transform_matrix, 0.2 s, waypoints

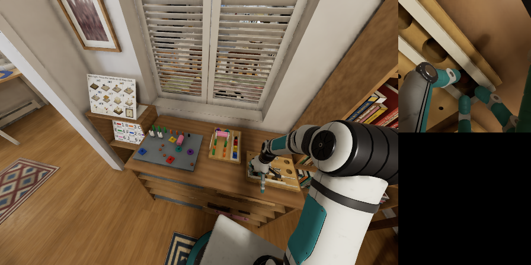R 517 105 53, 0 0 -100, -18 98 0, 30, tips 0 -23 146, 111 -36 130, 13 19 147, -14 19 147, -109 -36 133. Base. Head 29 46. Camera 13 226 816, 61 33 -72, 48 -88 0
matrix: -0.984 -0.179 -0.001 0.517 -0.179 0.984 -0.001 0.105 0.001 -0.001 -1.000 0.053; gripper: 0.030; thumb: 0.000 -0.023 0.146; index: 0.111 -0.036 0.130; middle: 0.013 0.019 0.147; ring: -0.014 0.019 0.147; little: -0.109 -0.036 0.133
base: 0.000 0.000 0.000
head: 0.500 0.809

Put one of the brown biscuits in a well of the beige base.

matrix: -0.984 -0.179 -0.002 0.517 -0.179 0.984 -0.001 0.105 0.002 -0.001 -1.000 0.060; gripper: 0.031; index: 0.112 -0.037 0.129; little: -0.112 -0.037 0.129
